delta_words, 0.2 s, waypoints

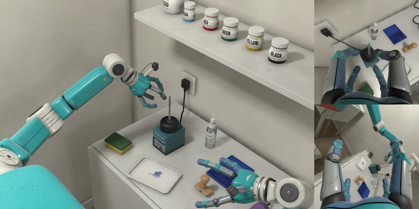R 149 763 735, -77 37 53, 48 -20 85, 126, tips 0 -73 123, 72 0 123, 0 72 123, -72 0 123. L 11 843 1228, 67 72 20, 65 -44 -62, 50, tips 0 32 123, 31 0 123, 0 -31 123, -31 0 123. Camera 1081, 1 58 81, 100 -1 0

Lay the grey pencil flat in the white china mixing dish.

L right 14 down 12 near 2 ccw 1 close 13t500493500i495500500m500505500r505500500
